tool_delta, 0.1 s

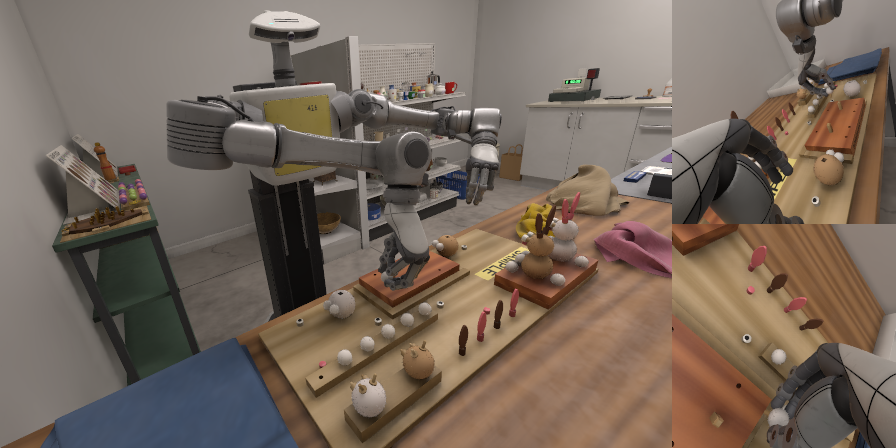R 74 349 539, -47 86 22, 42 44 -79, 15, tips 16 35 134, 25 66 135, 6 66 135, -11 47 60. L 337 303 812, -21 97 -15, 17 19 97, 44, tips 14 -21 134, 26 -81 135, 7 -81 135, -11 -43 72. Base. Camera 441, -4 39 92, 100 9 0

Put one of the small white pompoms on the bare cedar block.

R530502495505487512485t500513496i499493498m500494498r500499500 L500500500500500500501t500500500i500500500m500500500r500499500 B500500500
